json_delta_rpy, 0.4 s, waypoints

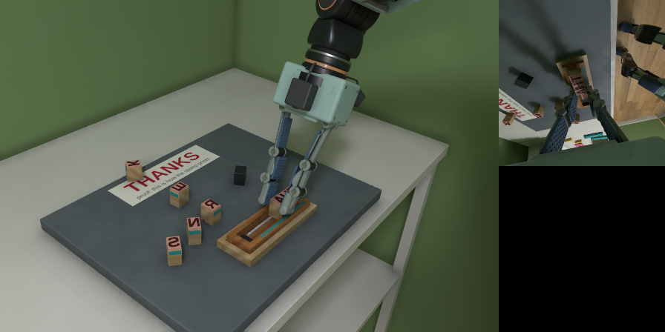R 580 -69 74, -14 41 -90, -94 -33 0, 23. Camera 122 300 493, 70 -48 -54, -54 -84 6

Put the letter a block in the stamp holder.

{"arm": {"position": {"x": 0.1, "y": 0.0, "z": -2.5}, "rotation": {"roll": -0.2, "pitch": -0.2, "yaw": -0.1}, "grip": 0.00}}
